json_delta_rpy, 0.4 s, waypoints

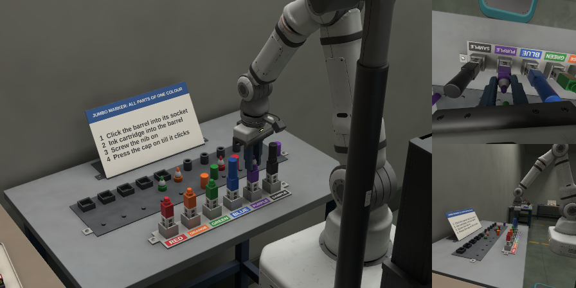R 428 32 112, 1 0 -100, -28 96 0, 23. Base. Camera -820 907 1036, 74 -45 -49, -52 -85 -1

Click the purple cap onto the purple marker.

{"arm": {"position": {"x": -0.1, "y": 0.1, "z": -1.1}, "rotation": {"roll": 0.1, "pitch": 0.1, "yaw": -0.3}, "grip": 0.31}}
